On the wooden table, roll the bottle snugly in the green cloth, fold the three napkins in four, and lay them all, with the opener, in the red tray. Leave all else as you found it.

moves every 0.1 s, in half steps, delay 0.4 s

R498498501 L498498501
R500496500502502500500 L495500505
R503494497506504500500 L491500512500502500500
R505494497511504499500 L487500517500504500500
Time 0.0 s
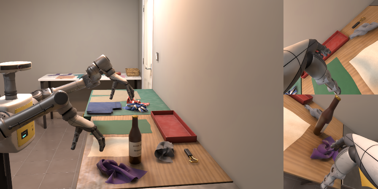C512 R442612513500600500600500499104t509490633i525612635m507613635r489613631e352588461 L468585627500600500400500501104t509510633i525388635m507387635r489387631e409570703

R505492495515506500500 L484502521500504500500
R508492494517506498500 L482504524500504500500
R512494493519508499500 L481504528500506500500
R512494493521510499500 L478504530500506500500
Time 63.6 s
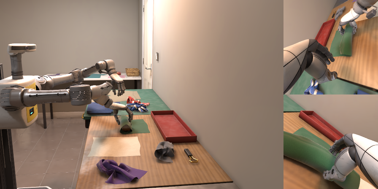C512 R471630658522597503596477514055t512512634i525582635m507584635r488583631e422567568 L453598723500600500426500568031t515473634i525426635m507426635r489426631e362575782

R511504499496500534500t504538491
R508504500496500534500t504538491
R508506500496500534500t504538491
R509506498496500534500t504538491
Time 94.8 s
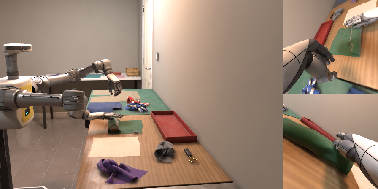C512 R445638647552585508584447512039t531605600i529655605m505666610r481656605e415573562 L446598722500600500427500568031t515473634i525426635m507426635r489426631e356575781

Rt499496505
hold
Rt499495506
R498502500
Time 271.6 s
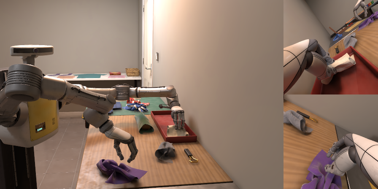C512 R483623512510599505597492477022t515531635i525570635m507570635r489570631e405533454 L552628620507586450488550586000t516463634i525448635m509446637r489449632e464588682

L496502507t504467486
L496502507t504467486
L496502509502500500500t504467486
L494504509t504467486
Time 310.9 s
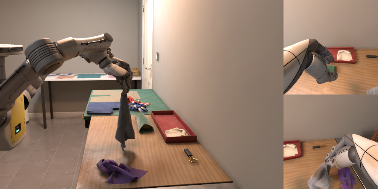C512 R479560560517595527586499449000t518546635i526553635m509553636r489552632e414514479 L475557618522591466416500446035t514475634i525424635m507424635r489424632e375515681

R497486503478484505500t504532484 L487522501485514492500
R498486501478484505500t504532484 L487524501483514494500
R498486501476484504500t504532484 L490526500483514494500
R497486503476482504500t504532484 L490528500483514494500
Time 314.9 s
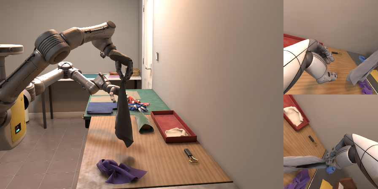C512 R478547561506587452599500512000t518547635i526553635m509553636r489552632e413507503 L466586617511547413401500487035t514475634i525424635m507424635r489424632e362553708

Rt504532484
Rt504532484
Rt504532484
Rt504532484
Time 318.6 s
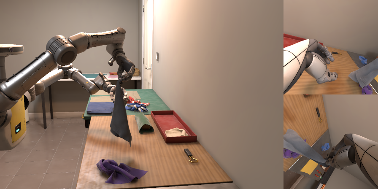C512 R475548560476553419595531492000t518547635i526554636m509553636r489552632e412512534 L466586617511547413401500487035t514475634i525424635m507424635r489424632e362553708

Rt504532484
Rt504532484
Rt504532484
Rt504532484
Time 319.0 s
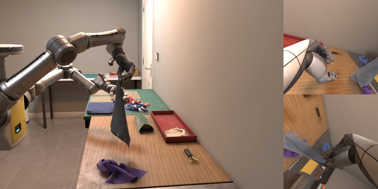C512 R475548560476553419595531492000t518547635i526554636m509553636r489552632e412512534 L466586617511547413401500487035t514475634i525424635m507424635r489424632e362553708

Rt504532484
Rt504532484
Rt504532484
Rt504532484
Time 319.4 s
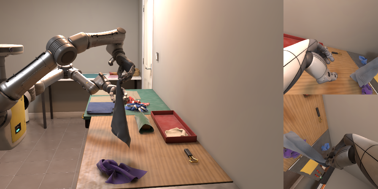C512 R475548560476553419595531492000t518547635i526554636m509553636r489552632e412512534 L466586617511547413401500487035t514475634i525424635m507424635r489424632e362553708

Rt504532484
Rt504532484
Rt504532484
Rt504532484
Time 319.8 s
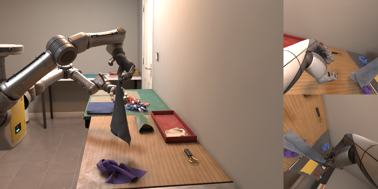C512 R475548560476553419595531492000t518547635i526554636m509553636r489552632e412512534 L466586617511547413401500487035t514475634i525424635m507424635r489424632e362553708

R497498497504502499500t504532484
R497496495511504499500t504532484
R500496494517504498500t504532484
R500496494523506498500t504532484
R500496494528508497500t504532484
R500494492532510498500t504532484
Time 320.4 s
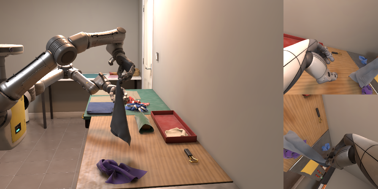C512 R475548560475555420595531492000t518547635i526554636m509553636r489552632e412511534 L466586617511547413401500487035t514475634i525424635m507424635r489424632e362553708

R498496491534510496500t504532484
R498496491534510496500t504532484
R498496491534510496500t504532484
R500496492534510496500t504532484
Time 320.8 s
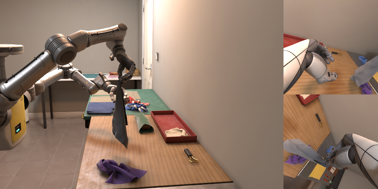C512 R475548560473569433595530492000t518547635i526553636m509553636r489552632e413510528 L466586617511547413401500488035t514475634i525424635m507424635r489424632e362553708

R500496492536510497500t504532484
R498496491536510497500t504532484
R499498489533510498500t504532484
R500498490533512498500t504532484
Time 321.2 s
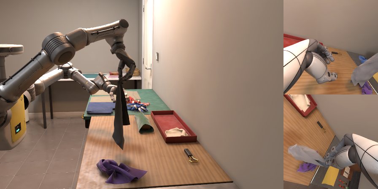C512 R475548560471584455596529493000t518546635i526553636m509553636r489552632e414509517 L466586617511547413401500488035t514475634i525424635m507424635r489424632e362553708

R500498492534510496500t504532484
R498500491536510497500t504532484
R498500491536510497500t504532484
R498498491534510496500t504532484e498514442
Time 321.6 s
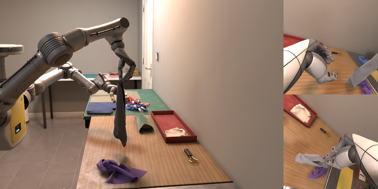C512 R475548560471594480596528493000t518546635i526553635m509553637r489552632e415510503 L466586617511547413401500488035t514475634i525424635m507424635r489424632e362553708

R498498491533510498500t504532484e496514443
R496498491532510498500t504532484
R498500491528508497500t504532484
R500500494525506498500t504532484
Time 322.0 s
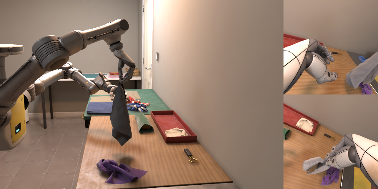C512 R476548560474596507596527493000t518546635i526553635m509553637r489552632e415512489 L466586617511547413401500488035t514475634i525424635m507424635r489424632e362553708

R499500496521506499500t504532484
R497500495515506498500t504532484
R497500495509504498500t504532484
R497498497t504532484
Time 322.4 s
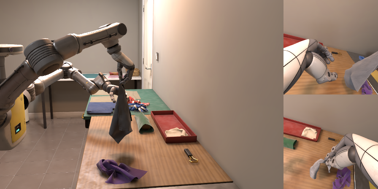C512 R476548559477593530596526492000t518546635i526553635m509553637r489552632e414515477 L466586617511547413401500488035t514475634i525424635m507424635r489424632e362553708

R498498500502500500500t504532484
R498498500t504532484
Rt504532484
Rt504532484
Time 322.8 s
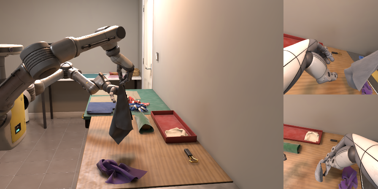C512 R476548559480590539596525491000t518546635i526553635m509553637r489552632e413517471 L466586617511547413401500488035t514475634i525424635m507424635r489424632e362553708

Rt504532484
Rt504532484
Rt504532484
Rt504532484
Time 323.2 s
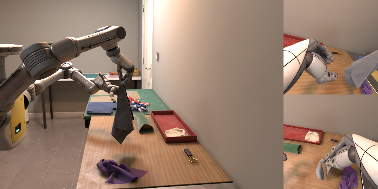C512 R476548559479590539596526492000t518546635i526553635m509553637r489552632e413518471 L466586617511547413401500487035t514475634i525424635m507424635r489424632e362553708

Rt504532484
Rt504532484
Rt504532484
Rt504532484
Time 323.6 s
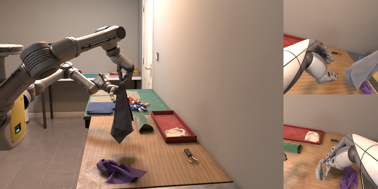C512 R476548559479590539596526492000t518546635i526553635m509553637r489552632e413518471 L466586617511547413401500487035t514475634i525424635m507424635r489424632e362553708

Rt504532484
Rt504532484
Rt504532484
Rt504532484
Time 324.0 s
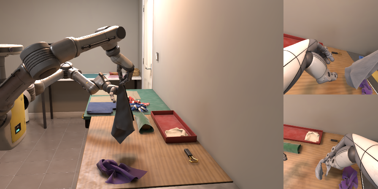C512 R476548559479590539596526492000t518546635i526553635m509553637r489552632e413518471 L466586617511547413401500487035t514475634i525424635m507424635r489424632e362553708

Rt504532484
Rt504532484
Rt504532484
Rt504532484
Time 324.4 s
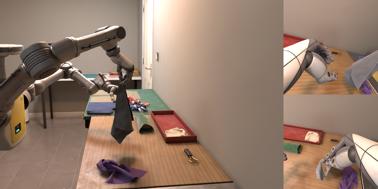C512 R476548559479590539596526492000t518546635i526553635m509553637r489552632e413518471 L466586617511547413401500487035t514475634i525424635m507424635r489424632e362553708

Rt504532484
Rt504532484
Rt504532484
Rt504532484
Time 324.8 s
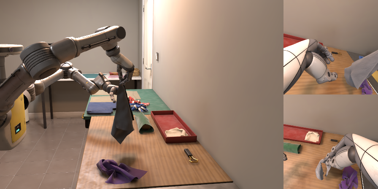C512 R476548559479590539596526492000t518546635i526553635m509553637r489552632e413518471 L466586617511547413401500487035t514475634i525424635m507424635r489424632e362553708

Rt504532484
Rt504532484
Rt504532484
Rt504532484
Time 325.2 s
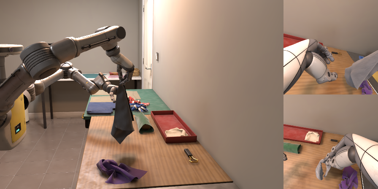C512 R476548559479590539596526492000t518546635i526553635m509553637r489552632e413518471 L466586617511547413401500487035t514475634i525424635m507424635r489424632e362553708

Rt504532484
Rt504532484
Rt504532484
Rt504532484
Rt504532484
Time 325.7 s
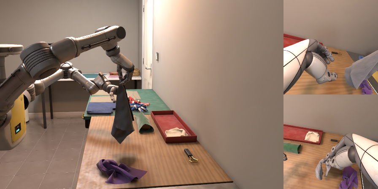C512 R476548559479590539596526492000t518546635i526553635m509553637r489552632e413518471 L466586617511547413401500487035t514475634i525424635m507424635r489424632e362553708

Rt504532484
Rt504532484
R498498500500504500500t504532484 L497500495498500500500
R498498500498510500500t504532484 L498504493
R496498501498516500500t504532484 L498508491496500499500
R495500503498522500500t504532484 L499512487496500499500
R497500503496526499500t504532484 L500514485496500499500
R497498503494530499500t504532484 L500514484494500499500
R495498503494532500500t504532484 L498514483494500499500
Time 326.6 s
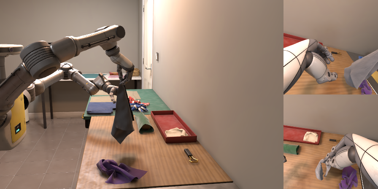C512 R476548559482590540596526486000t518546635i526553635m509553637r489552632e413517472 L466587616511546412401500487035t514475634i525424635m507424635r489424632e363555708

R495496505496532501500t504532484 L498516485494500499500
R497498505496532499500t504532484 L498516485494500499500
R497498505494532499500t504532484 L498516483494500499500
R495498503494532500500t504532484e494480542 L500516484494500499500
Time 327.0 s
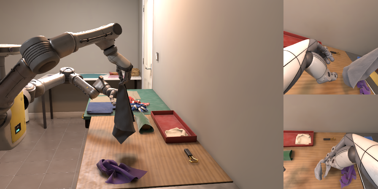C512 R476548560490591540591525466000t518546635i526553636m509552636r489552632e411513475 L466590613511543410401500487035t514475634i525424635m507424635r489424632e365563709

R495498505494530500500t504532484 L500516484494500500500
R497498505496530499500t504532484 L498516483494500500500
R497498503496532499500t504532484 L498514483494500499500
R497498505494532499500t504532484 L499514481494500499500
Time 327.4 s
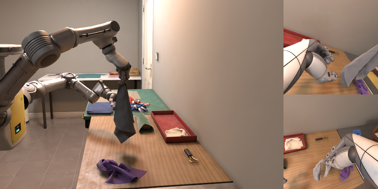C512 R476548562500593538580523444000t518546635i526554636m508552636r489552632e410508482 L466594610512539409401500487035t514475634i525424635m507424635r489424632e367572709

R497498505494532500500t504532484 L498516483494500499500
R497498505496530501500t504532484 L500514485496500499500
R497498503496524499500t504532484 L500512485496500499500
R496500501496520499500t504532484 L499510487496500499500
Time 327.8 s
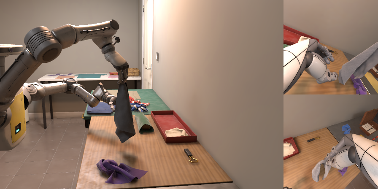C512 R476548563508594534564521426000t518546635i526554636m508552636r489552632e409505491 L466597607512535407401500487035t514475634i525424635m507424635r489424632e368581709

R496498499498516500500t504532484 L499506489
R498498500500510500500t504532484 L498502493498500500500
Rt504532484
Rt504532484
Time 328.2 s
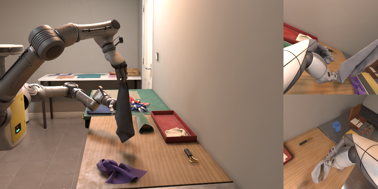C512 R476548564515595528548518414000t518546635i526554636m508552636r489552632e409503499 L466601604512532406401500488035t514475634i525424635m507424635r489424632e370589707

Rt504532484 L499498498
Rt504532484
Rt504532484
Rt504532484
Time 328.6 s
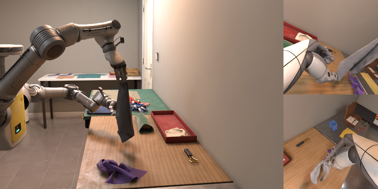C512 R476548565516595527542518411000t518546635i526554636m508552636r489552632e409503502 L466601603512530405401500488035t514475634i525424635m507424635r489424632e370593707

Rt504532484
Rt504532484
Rt504532484
Rt504532484
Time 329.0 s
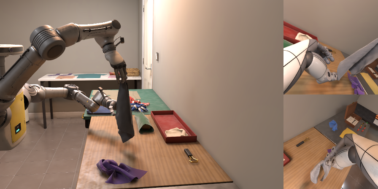C512 R476548565516595527542518411000t518546635i526554636m508552636r489552632e409503502 L467602603512530405401500488035t514475634i525424635m507424635r489424632e370593707

Rt504532484
Rt504532484
Rt504532484
Rt504532484 Lt500499500m500501500r500501500
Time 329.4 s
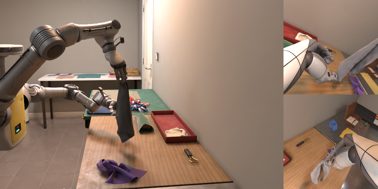C512 R476548565516595527542518411000t518546635i526554636m508552636r489552632e409503502 L467602603512530405401500488035t514475634i525424635m507424635r489424632e370593707

Rt504532484 L493498494t501497500i500503500m500504500r500503500
Rt504532484 L488496491502496499500t500495499i500502500m500502500
Rt504532484 L481492487503494497500t501486497i499507499m500504499
Rt504532484 L475490484503494497500t500501500i500499500m500501500
Rt504532484 L472492479505492497500t500496499i500503499m500503499
Rt504532484 L471492474505490497500t499506501i501498500m500499500e504522493
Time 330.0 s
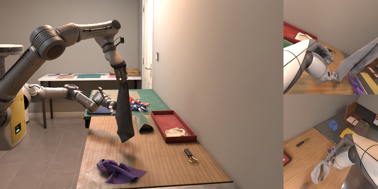C512 R476548565516595527542518411000t518546635i526554636m508552636r489552632e409503502 L466601603512531406401500487031t515473634i525426635m507426635r489426632e370593707

Rt504532484 L472492472505488497500i500499501
Rt504532484 L474492473505488495500t499504501
Rt504532484 L478494472505490495500
Rt504532484 L483494471505490497500
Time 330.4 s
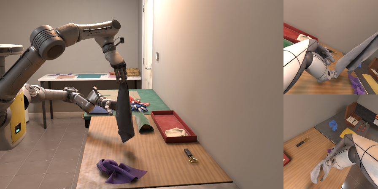C512 R476548565516595527542518411000t518546635i526554636m508552636r489552632e409503502 L461600599519533408402503481022t516467633i525429634m507429635r489427632e369598706

Rt504532484 L485494469505490497500
Rt504532484 L489496470505490495500
Rt504532484 L491498469505488495500
Rt504532484 L492500465505486495500
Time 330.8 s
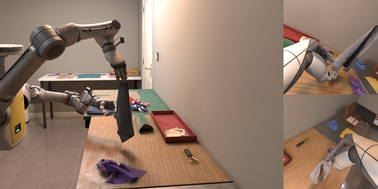C512 R476548565516595527542518411000t518546635i526554636m508552636r489552632e409503502 L456599594528536411404506473028t515472634i525427636m507427635r489427632e371604704

Rt504532484 L495502464507488496500e542520463
Rt504532484 L496502466507490498500e539514467
Rt504532484 L503502470503492497500e534512469
Rt504532484 L512504476e525510473
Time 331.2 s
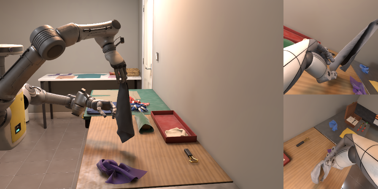C512 R476548565516595527542518411000t518546635i526554636m508552636r489552632e409503502 L455599588537538415407511464028t515472634i525427636m507427635r489427632e377609698

Rt504532484 L523502483
Rt504532484 L530502489
Rt504532484 L531502493
Rt504532484 L526500494
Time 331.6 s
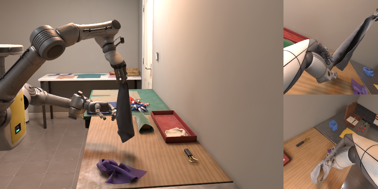C512 R476548564516595527542518411000t518546635i526554636m508552636r489552632e409503502 L455600582544540419410514458028t515472634i525427636m507427635r489427632e385613691

Rt504532484 L519498497
Rt504532484 L513498499
Rt504532484 L508498500
Rt504532484
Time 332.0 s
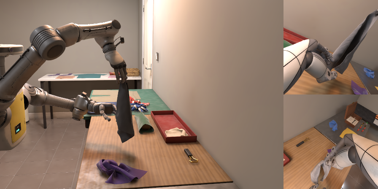C512 R476548565516595527542518411000t518546635i526554636m508552636r489552632e409503502 L462601580544540419410514458028t515472634i525427636m507427635r489427632e388614687

Rt504532484
Rt504532484
Rt504532484 Li500501499r500501500
Rt504532484 L497498497502500500500r500502500
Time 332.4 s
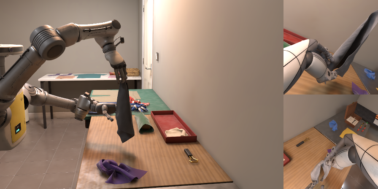C512 R476548565516595527542518411000t518546635i526554636m508552636r489552632e409503502 L465601579544540419410514458028t515472634i525427636m507427635r489427632e389614686

Rt504532484 L495498495504500501500t500494499i500504499m500501500
Rt504532484 L493498494503500503500t500499500i500500501
Rt504532484 L492500492505498503500t500497499i500500501
Rt504532484 L492500490506498501500t501489497i500505499m500504499
Rt504532484 L495498488506500501500t500501500i500501499m500499500
Rt504532484 L499498489507500504500t500496500i500504499m500501500
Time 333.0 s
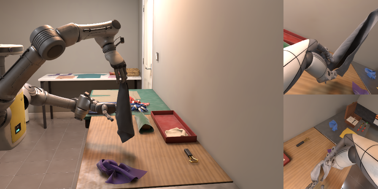C512 R476548565516595527542518411000t518546635i526554636m508552636r489552632e409503502 L465601579544541420410514458024t515469634i525430635m507428635r489428632e390613686

Rt504532484 L499500489507500504500t499506502i500497501m500500501e516480494
Rt504532484 L501500488505498503500e516482492
Rt504532484 L501500488505498503500
Rt504532484 L503500486508500502500
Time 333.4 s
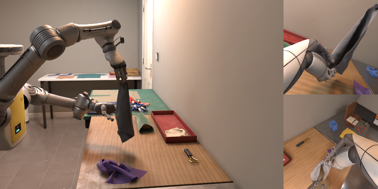C512 R476548565516595527542518411000t518546635i526554636m508552636r489552632e409503502 L464601577543545422410514458019t516465633i525432634m507429635r489429632e392611685

Rt504532484 L505502487508500502500
Rt504532484 L505500487505498503500
Rt504532484 L505500487505498503500
Rt504532484 L505502489
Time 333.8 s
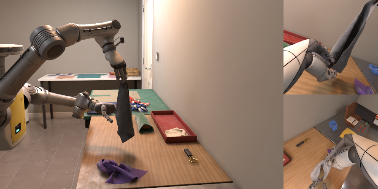C512 R476548565516595527542518411000t518546635i526554636m508552636r489552632e409503502 L464601575543550425410514458023t515469634i525429635m507430635r489429632e396608683

Rt504532484 L506500491504500501500
Rt504532484
Rt504532484
Rt504532484
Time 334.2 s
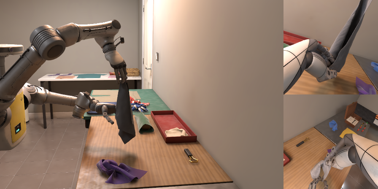C512 R476548564516595527542518411000t518546635i526554636m508552636r489552632e409503502 L466602572542554427410514458023t515469634i525429635m507430635r489429632e399605679

Rt504532484
Rt504532484
Rt504532484
Rt504532484
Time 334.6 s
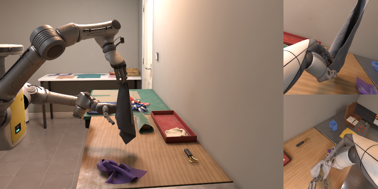C512 R476548564516595527542518411000t518546635i526554636m508552636r489552632e409503502 L467603572542555428410514458023t515469634i525429635m507430635r489429632e400605678

Rt504532484
Rt504532484
Rt504532484
Rt504532484
Rt504532484
Rt504532484 Lt500498500i500502500m500502500r500503500
Rt504532484 Lt501495500i500505500m500505500r500506500
Rt504532484 Li500505500m500505500r500506500
Rt504532484 Lt501496500i500505500m500505500r500506500
Rt504532484 Lt501496500i500505500m500505500r500506500
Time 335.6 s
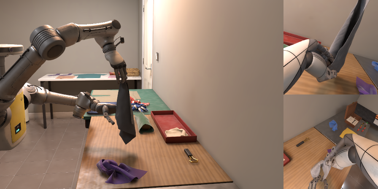C512 R476548564516595527542518411000t518546635i526554636m508552636r489552632e409503502 L467603572542555428410514458023t515469634i525429635m507430635r489429632e400605678

Rt504532484 Li500505500m500505500r500506500
Rt504532484 Lt501496500i500506500m500506500r500506500
Rt504532484 Lt501496500i500506500m500506500r500506499
Rt504532484 Li500506500m500506500r500506499
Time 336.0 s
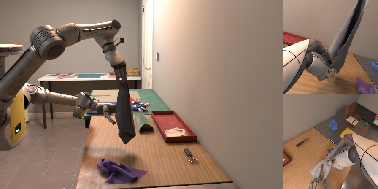C512 R476548564516595527542518411000t518546635i526554636m508552636r489552632e409503502 L467603572542555428410514458013t516464634i525435636m507435635r489435632e400605678

Rt504532484 Lt501496500i500506499m500506499r500505500
Rt504532484 Lt501496500i500506498m500505499
Rt504532484 Lt501495500
Rt504532484 Lm500502500
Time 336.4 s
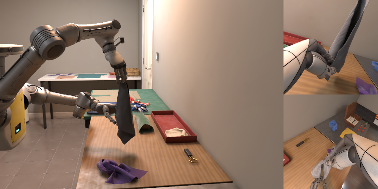C512 R476548564516595527542518411000t518546635i526554636m508552636r489552632e409503502 L467603572542555428410514458001t517459634i525442636m507442636r489443632e400605678

Rt504532484 Lt502486495i497508497m499504498
Rt504532484 Lt503474489i496514494m499508496
Rt504532484 Lt504466484i495519492m499511494
Rt504532484 L498500500t504468484
